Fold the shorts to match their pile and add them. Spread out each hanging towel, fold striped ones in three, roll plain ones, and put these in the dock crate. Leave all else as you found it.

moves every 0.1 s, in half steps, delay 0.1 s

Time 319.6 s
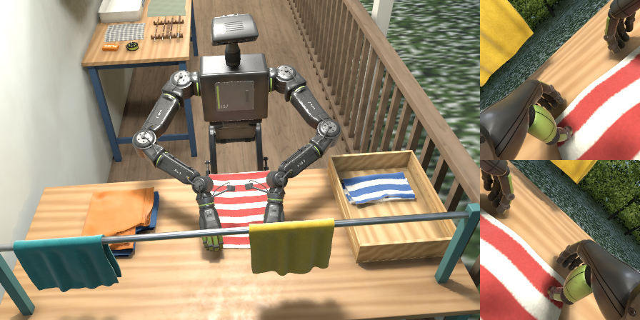C541 R472821503506599485523484404046t515516624i521577625m504577625r487578622l473580610e402762579 L518820506496599485512515598046t515484624i521423625m504423625r488422622l473420609e580762588

R501502502 L499500503
L501502502
R501502502 L501502502
L500502500
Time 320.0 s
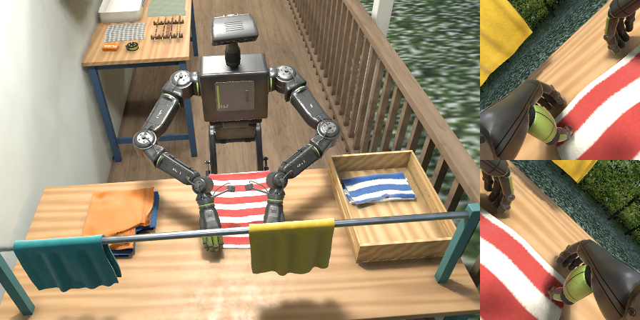C541 R472821504506599485523484404046t515516624i521577625m504577625r487578622l473580610e402762579 L518820506496599485512516598046t515484624i521423625m504423625r488422622l473420609e580762588

R500502500
hold
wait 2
R499502498 L501502497
R500502494 L501502496
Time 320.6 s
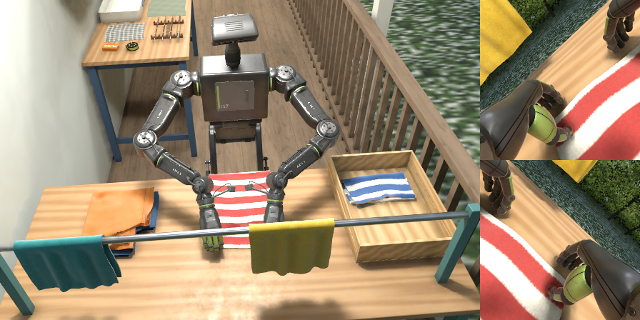C541 R472821503506599486523485404046t515516624i521577625m504577625r487578622l473580610e402762579 L518820506496599485512515598046t515484624i521423625m504423625r488422622l473420609e579762588

R501502489 L501500489t500499501
R500502485 L502500485
R500500485 L502502485
R500500485t500502500 L502502485t500497500
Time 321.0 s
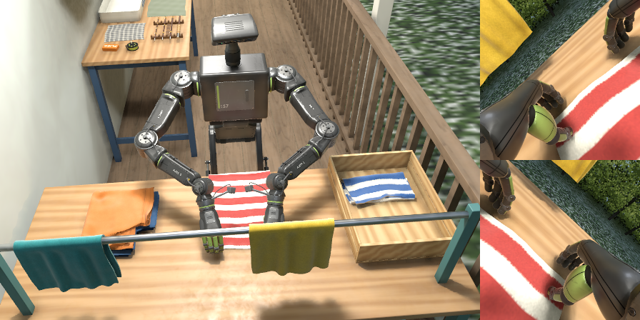C541 R473821501506599486523485404047t515515624i521577625m504577625r487578622l473580610e404762578 L518820503496599485512515598048t515485625i521423625m504423625r488422622l473420609e577762587

R502500485 L502500485
R501500483 L502500485
R500500487t500502500 L503500489
R500500494 L502500493t500498499
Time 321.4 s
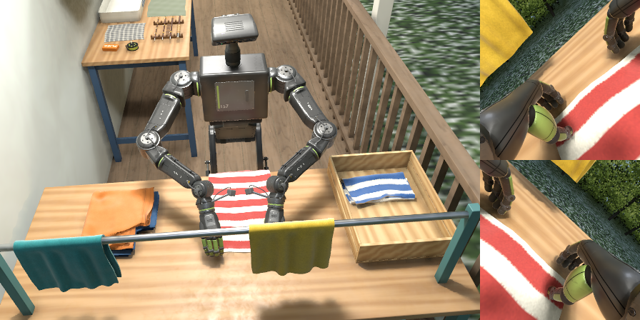C541 R473821497506599486523485404046t515516624i521577625m504577625r487578622l473580610e406762577 L518820500496599485512515598046t515484625i521423625m504423625r488422622l473420609e575761586

R499500498 L501498496
hold
hold
hold
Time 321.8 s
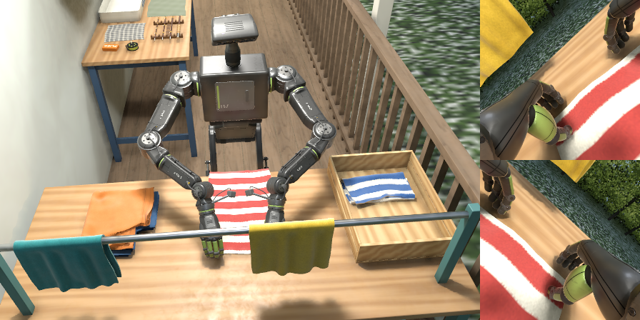C541 R473821496506599486523485404046t515516624i521577625m504577625r487578622l473580610e407762577 L519820499496599485512515598045t515483624i521423625m504423625r488422622l473420609e575761586

R498498501504500501500 L501496502506498500500
R498494501513500500500 L501492502513498500500
R500492500515500500500 L501490502513500502500t499501500
R500488500515500500500 L501488502513500502500t500501500
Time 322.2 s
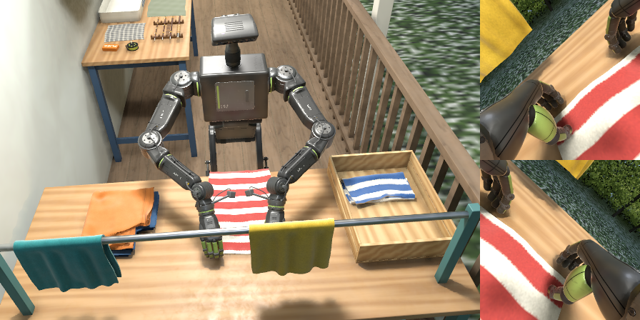C541 R473821496506600493523492403045t515517624i521577625m504577625r487578622l473580610e408760576 L519819499496600492512508599045t515482624i521423625m504423625r488422622l473420609e574760585

R501488502515500502500t500499500 L501488502515500502500
R499488504513500502500 L499488503515500502500
hold
R501496502502500499500
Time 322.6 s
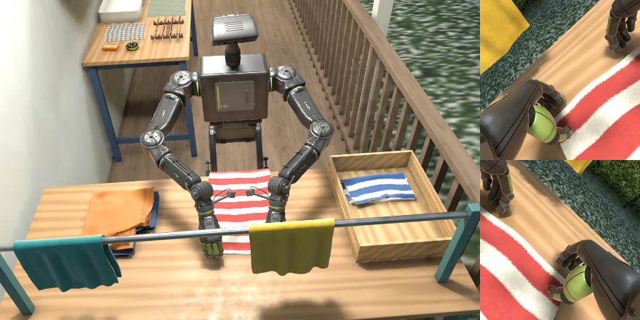C541 R472819497505600502523501403045t515517624i521577625m504577625r487578622l473580610e411758575 L519818500495600502511499599045t515483624i521423625m504423625r488422622l473420609e571758583

hold
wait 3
L501498504
R499496504
L499498504
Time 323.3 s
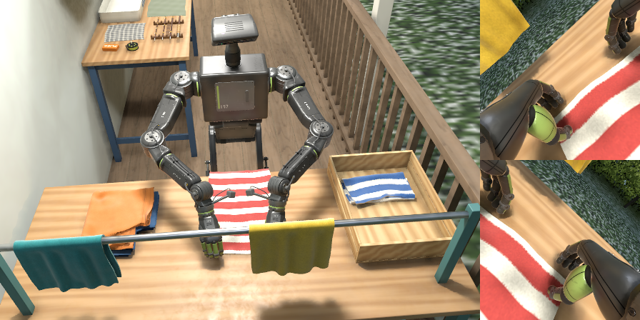C541 R473819497505600502523501403046t515517624i521577625m504577625r487578622l473580610e411758575 L519818500495600502511499599045t515483624i521423625m504423625r488422622l473420609e572758583

hold
R501498502
hold
R501504502 L501502502
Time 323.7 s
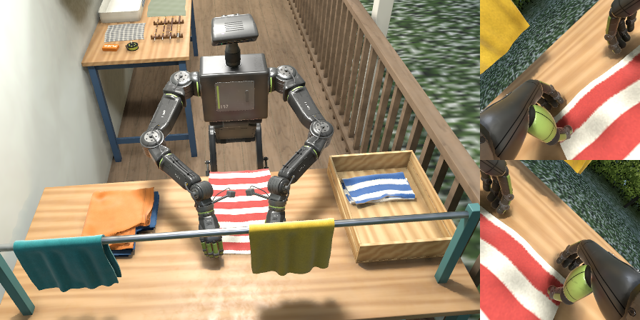C541 R473819497505600502523501403046t515517624i521577625m504577625r487578622l473580610e411758575 L519818500495600502511499599045t515483624i521423625m504423625r488422622l473420609e572758583

R501514502 L501512502
R501516504 L499516503
R501512504 L499512503
R499506503 L499506504
